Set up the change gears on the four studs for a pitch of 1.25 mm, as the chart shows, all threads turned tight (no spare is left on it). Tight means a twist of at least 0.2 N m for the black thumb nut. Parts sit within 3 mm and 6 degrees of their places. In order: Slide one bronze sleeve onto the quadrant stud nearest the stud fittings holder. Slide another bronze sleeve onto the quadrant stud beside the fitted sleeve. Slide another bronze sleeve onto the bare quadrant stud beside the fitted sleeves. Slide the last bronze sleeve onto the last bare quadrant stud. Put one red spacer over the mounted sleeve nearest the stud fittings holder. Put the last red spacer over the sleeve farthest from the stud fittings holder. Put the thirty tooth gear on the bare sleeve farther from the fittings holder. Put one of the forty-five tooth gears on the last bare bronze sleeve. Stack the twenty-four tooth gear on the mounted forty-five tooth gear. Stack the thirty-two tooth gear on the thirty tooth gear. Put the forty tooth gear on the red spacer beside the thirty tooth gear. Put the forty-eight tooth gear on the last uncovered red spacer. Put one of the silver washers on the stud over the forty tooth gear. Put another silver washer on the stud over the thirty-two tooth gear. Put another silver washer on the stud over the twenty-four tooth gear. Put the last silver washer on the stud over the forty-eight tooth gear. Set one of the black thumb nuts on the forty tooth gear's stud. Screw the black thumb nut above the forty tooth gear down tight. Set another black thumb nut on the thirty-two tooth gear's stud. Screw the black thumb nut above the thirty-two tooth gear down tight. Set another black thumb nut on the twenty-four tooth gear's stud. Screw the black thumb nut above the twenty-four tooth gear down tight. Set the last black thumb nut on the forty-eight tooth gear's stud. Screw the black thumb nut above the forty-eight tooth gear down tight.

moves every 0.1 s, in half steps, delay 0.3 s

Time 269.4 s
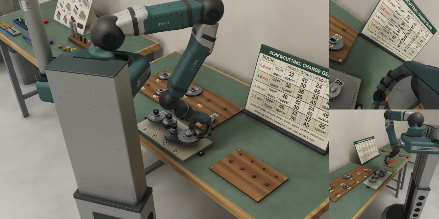C534 R509768601502600500596498527019t515528624i524562625m507561625e522638601

R480520526500488500500
R492516512502496501500
hold
hold
hold
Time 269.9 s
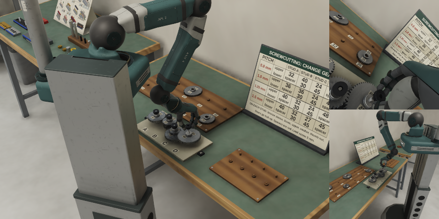C534 R498768615502600501587498550019t515528624i524562625m507561625e514640620

R502508501
R504514500
R503516499
R500516500
R500510500
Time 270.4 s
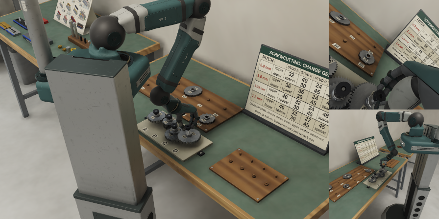C534 R498770616502600501587498550019t515528624i524562625m507561625e514642621

hold
R500502500
hold
Rt501514496i499495498m499493497
Rt500505499i500498500m500498499
Rt500499500i500501500m500501500
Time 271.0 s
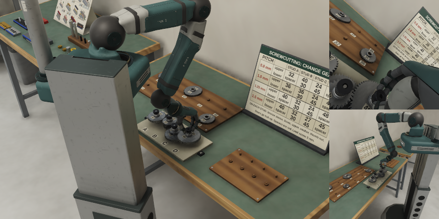C534 R498772616502600501587498550019t515527624i524562624m506561625e514645621

Rt500497500i500503500m500503500
Rt500495500i500505500m500505500
Ri500507500m500509500
Rt500498500i500505500m500507500
R500500500t500501500m500504500
R499500502500498500500t500501500
R491500513500492500500
R479498523500488500500
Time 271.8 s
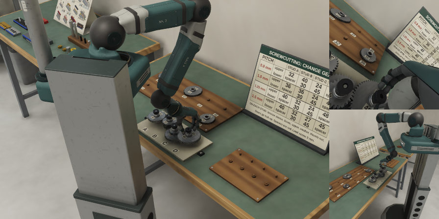C534 R498773616502600501587498550033t515522624i524569625m507570625e514645621

R464498518500486500500
R458500504500490500500
R486500479499504502500
R522500460500520500500
R532502444500528500500i500500501m499496500
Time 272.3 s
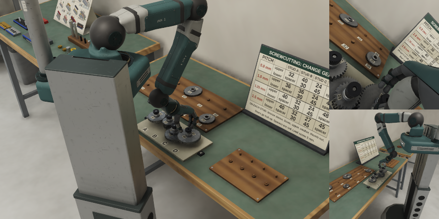C534 R494773620502600501583498556033t515523624i524570625m507571625e510646626

R531502442499528502500m498490499
R541500480499514502500
R554500527500500500500i498492499m500499499
R527500545498488499500i499498499
R489500544498482499500m500501500
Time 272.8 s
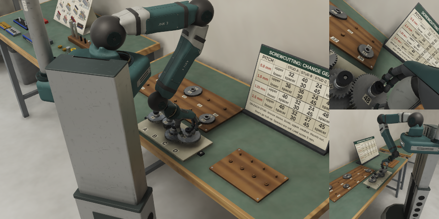C534 R497773610502600501590498543036t515523624i525576626m507571626e516647615

R476500544500480500500i500501500
R473500545502482501500t510505500
R454500520503486499500t511511500
R441500484t507511499
R471500459500506500500t501503500
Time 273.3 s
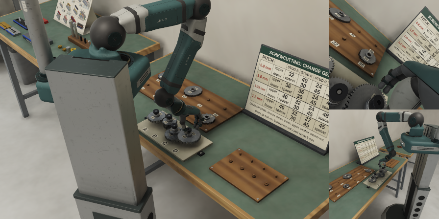C534 R500773619501600500585499553040t507515624i523570625m506570625e513642622

R514500449500520500500t498499500
R530500444499528502500
R530502444499528502500m498491498
R541502480i499493499m499494498
R552500526500500500500i499493499m500499499
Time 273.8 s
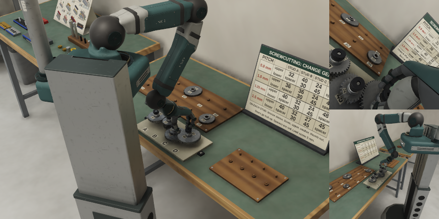C534 R494773616502600501585497553035t517525624i523570625m508578627e512647623

R526500546498488499500i500498500m500501500
R489500544498482499500i500500501
R476500544500480500500i500501500
R473500545502482501500t510505501
R456500521501486498500t511511500
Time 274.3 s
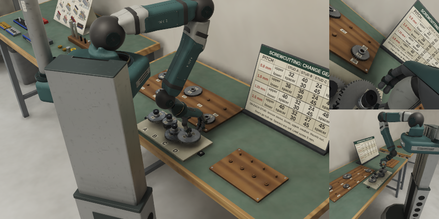C534 R503773615502600501589498546033t512522624i524569625m506570625e516643617

R441500484500492500500t507511499
R470500458502508501500t500503499
R513500451502522501500t498499500
R530502444500526500500
R530502444499526502500m499490498
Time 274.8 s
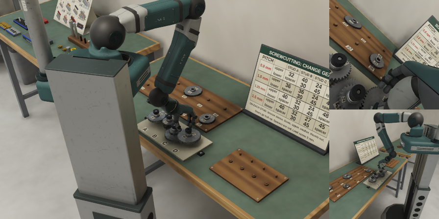C534 R493773621502600501581498558031t518525624i524570625m506570625e509646627

R541500480t499499500m500494499
R553500524500500500500i499492499m500499500
R527500545498488499500i500498500
R489500544498482499500
R475500546500480500500
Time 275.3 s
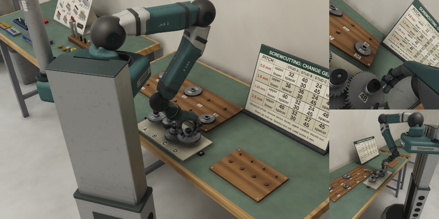C534 R500773610501600501591498542032t516524624i524572625m506569625e517646614

R473500545503482499500t510505500i500501500
R456500521501486498500t511510500
R441500484500492500500t506510499
R471500459500508500500t500503500
R513500451502522501500t498500500
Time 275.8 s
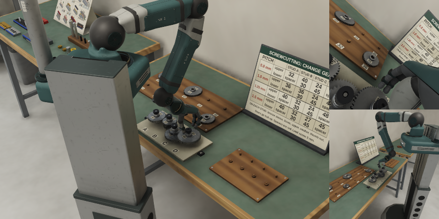C534 R499773621502600501583498555039t513517625i524570625m506570625e511643625

R529502445499528502500t497498500
R530502444499526502500m499491498
R542500478i498493499m500494498
R553500524500500500500i498492499m500499500
R526500546498488499500i500498500
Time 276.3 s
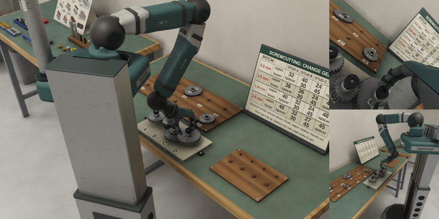C534 R496773613502600501588498548036t516524624i525576626m507574626e514647619

R488500546498482499500
R476500544500480500500
R473500545500482500500t510505501i500501500
R456500521503486499500t511511500
R441500484t507511499
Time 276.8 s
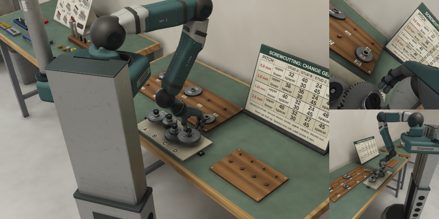C534 R502773617501600501587499549036t506519624i524569625m506570625e514643620

R471500459500508500500t501503500
R514500449500520500500t498499500
R529502443500526500500
R529502443499526502500m498491498
R541500480i498493499
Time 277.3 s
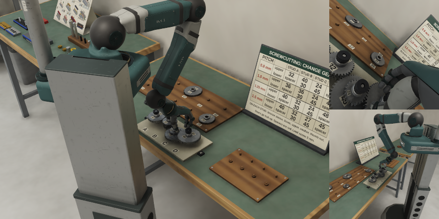C534 R492773618502600501583498556031t518526624i524570625m507573626e510647626

R554500527500500500500i499492499m500499500
R526500546500488500500i500498500
R488500543500482500500
R476500544500480500500i500501500
R478500545500482500500t510505500
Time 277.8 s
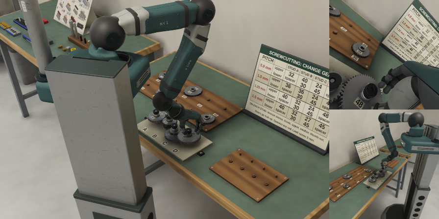C534 R503773612502600501590498543031t515524624i524570625m506570625e517644615

R477500524501488498500t511510500
R474500494500498500500t506511499
R490500471502508501500t500503500
R510500462502516501500t498499500
R511500474500512500500t497498500
